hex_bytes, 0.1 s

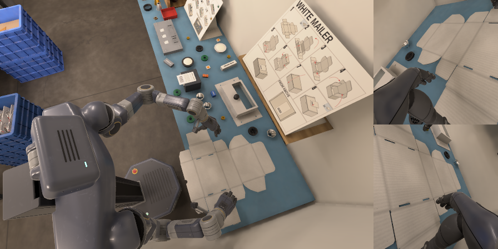R 157 966 -39, 15 98 -15, 57 4 82, 96, tips 15 -12 123, 21 106 124, 4 106 125, -13 107 122, -28 104 102. L 97 960 342, -16 99 -7, -97 -14 20, 96, tips 15 12 123, 21 -106 124, 4 -106 125, -13 -107 122, -27 -102 104. Base. Camera 1824, -2 93 38, 100 2 0

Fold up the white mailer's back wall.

8BA8097E17AE7D17490008008008008008008008008008008008008008008008007FC7E47E47EC8D67B9000800800800800800800800800800800800800800800800800800800
